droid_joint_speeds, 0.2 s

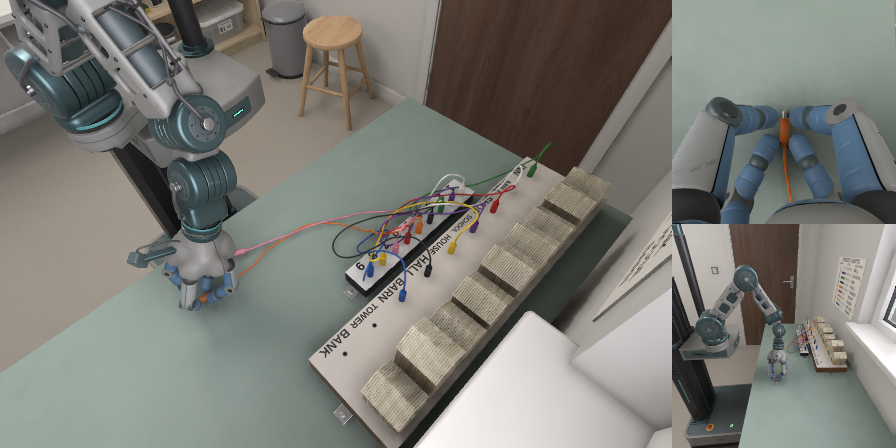R joints 69 -78 35 124 21 27 -123, 415 -217 770, -7 -33 -94, -56 79 -24, 22, tips 0 -21 158, 21 0 157, 0 20 158, -21 0 157. Torso joints 558. Camera 841 -270 1404, -43 41 -80, 74 68 -5

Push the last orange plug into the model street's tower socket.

[0.00, 0.03, 0.07, -0.02, -0.01, -0.06, 0.00, 0.86, 0.000, 0.000, 0.000, 0.000, 0.000, 0.000, 0.000, 0.000, 0.000, 0.000, 0.000, 0.000, 0.000]
